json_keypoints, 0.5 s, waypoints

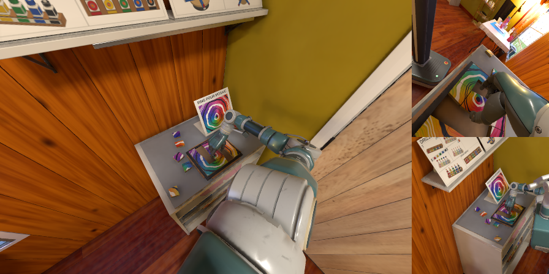R 311 -453 913, 1 2 -100, 20 98 2, 38, tips 15 10 124, 15 83 126, 6 44 74, -10 40 66, -21 39 59. Base. Head -53 49. Camera 98 -69 1557, 40 -52 -76, -80 -60 0
{"arm": {"points": [309.9, -454.9, 1033.2, 305.0, -481.3, 912.7, 316.7, -424.4, 913.8], "thumb": [14.9, 10.3, 124.4], "index": [14.8, 83.2, 125.8], "middle": [6.1, 43.7, 73.8], "ring": [-9.6, 40.4, 65.7], "little": [-21.4, 39.0, 59.0]}, "base": [0.0, 0.0, 0.000], "head": [-0.924, 0.855]}

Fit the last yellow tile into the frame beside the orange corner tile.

{"arm": {"points": [345.3, -257.0, 1050.1, 335.7, -282.4, 929.7, 356.8, -228.5, 930.5], "thumb": [14.9, 9.8, 124.4], "index": [14.9, 82.7, 125.8], "middle": [6.2, 43.5, 73.5], "ring": [-9.7, 40.4, 66.0], "little": [-21.3, 39.0, 59.5]}, "base": [-0.2, 0.0, 0.000], "head": [-0.923, 0.853]}
